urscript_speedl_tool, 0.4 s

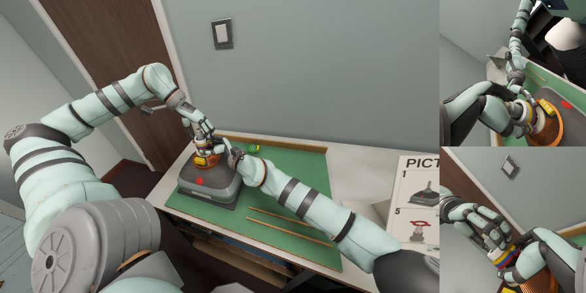R -102 311 376, -98 0 18, 18 0 98, 25, tips 12 13 104, 12 64 105, 5 38 53. L -107 276 377, -1 100 1, -94 -1 34, 46, tips 13 -10 105, 20 -68 105, 5 -68 105. Base. Head 44 32. Camera 1292, -10 65 75, 99 15 0

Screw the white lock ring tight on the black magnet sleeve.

speedl(in_tool([0.000, 0.000, 0.000, 0.00, 0.00, 0.00]), a=5) # right
rq_move(223) # right
set_thumb([0.000, 0.000, 0.000]) # right
set_index([0.000, 0.000, 0.000]) # right
set_middle([0.000, 0.000, 0.000]) # right
speedl(in_tool([0.000, 0.001, -0.001, 0.02, 0.00, -1.43]), a=5) # left
rq_move(142) # left
set_thumb([0.000, -0.016, 0.000]) # left
set_index([0.000, 0.014, 0.000]) # left
set_middle([0.000, 0.014, 0.000]) # left
set_base([0.000, 0.000, 0.000])
set_head([0.00, 0.00])
